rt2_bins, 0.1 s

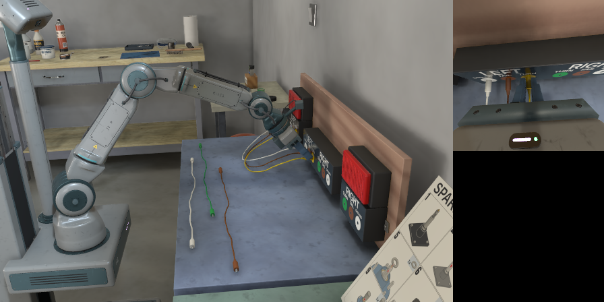R 766 67 76, 66 2 -75, 2 -100 0, 11. Base. Camera 456 -1149 589, 5 93 -37, 100 -6 -4

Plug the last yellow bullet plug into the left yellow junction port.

0 128 128 128 128 127 128 196 128 128 128
